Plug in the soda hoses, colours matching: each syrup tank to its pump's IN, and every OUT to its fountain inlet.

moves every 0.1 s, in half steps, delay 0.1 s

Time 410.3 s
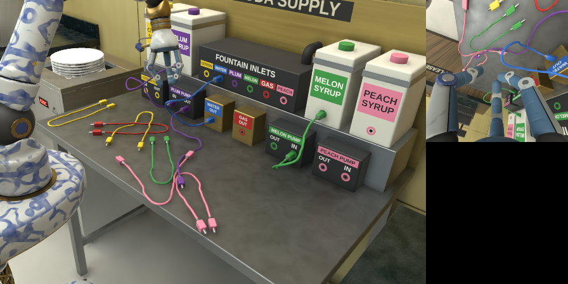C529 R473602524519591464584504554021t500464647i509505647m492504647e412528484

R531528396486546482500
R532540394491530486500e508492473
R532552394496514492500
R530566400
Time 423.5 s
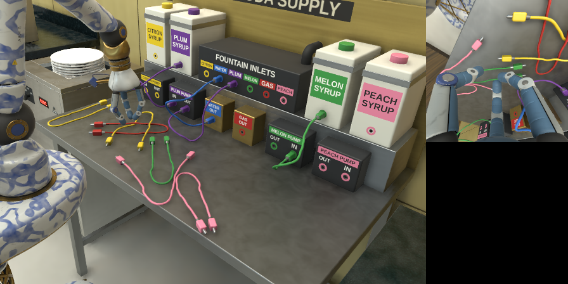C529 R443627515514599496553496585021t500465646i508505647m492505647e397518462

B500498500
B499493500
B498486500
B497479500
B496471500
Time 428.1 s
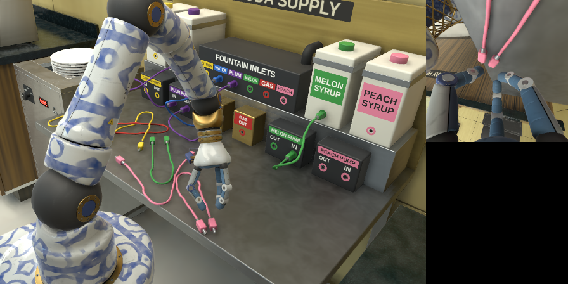C529 R509645435514586451598497522021t500465646i508505647m492505647e469530421

R506528495496500499500
R505534496496500499500
R504530498
R503524500
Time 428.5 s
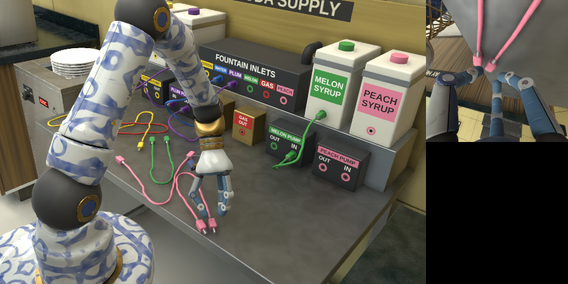C529 R510650434514584448598497522021t500465646i508505647m492505647e471534425

R510520503
R519518504t500499500
R516512505
hold
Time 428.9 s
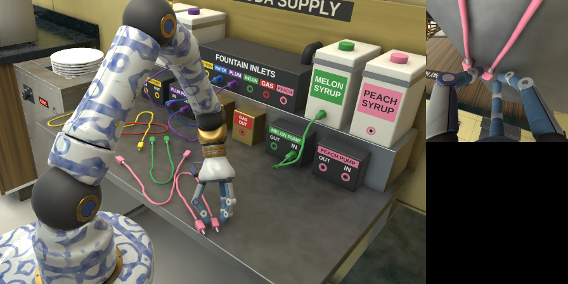C529 R513655434514584448598497522021t500465646i508505647m492505647e474537428

Ri501500500
hold
Rt500502500i498498500m503498500
R500500500t500505500i496497500m505497500
R499502502
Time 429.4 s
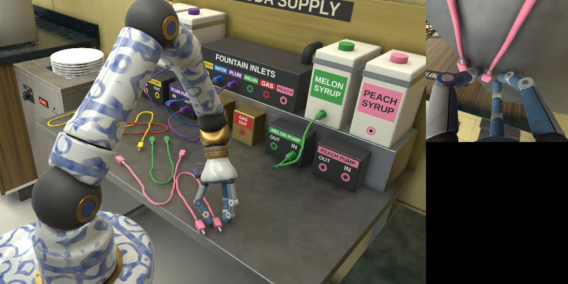C529 R513655434514584448598497522021t500464646i508505647m492505647e474537428

Rt500505500
Rt500505500
Rt500505500
R500498500t500501500i498499499m505499498
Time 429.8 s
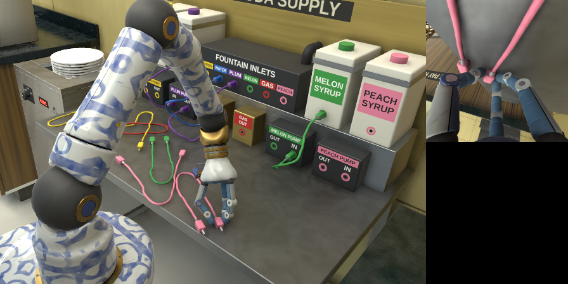C529 R513656435514584448598497522014t500470647i505503647m493503648e474537429

R500480500t500510496i485492490m517491489
R501454498t500520491i474485479m528484477
R504424498t500517493i476487482m525486481
R507400498t500517493i476488481m526487480
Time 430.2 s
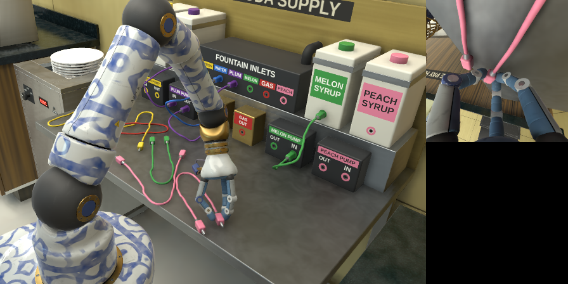C529 R513651435514584448598497522010t500473646i505501646m494502647e473535426

R512384497502496501500t500520491i474486478m528485477
R519380494504488505500t500523489i471485474m531484473
R528394493508468513500t500525488i468484471m533483469
R536410492513446520500t500526487i467483469m535482467
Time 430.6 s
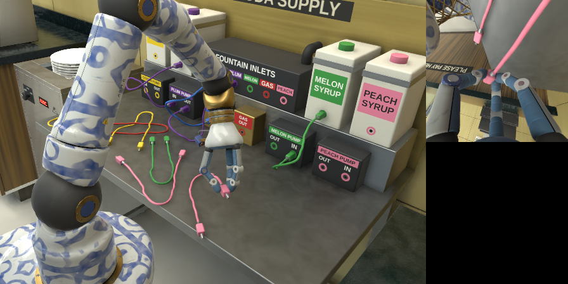C529 R516628434515586451597498526009t500473645i504501646m495501647e466526414

R544430488516434522500
R551448486517430520500
R558466489515428516500m534482467
R560480490516426512500
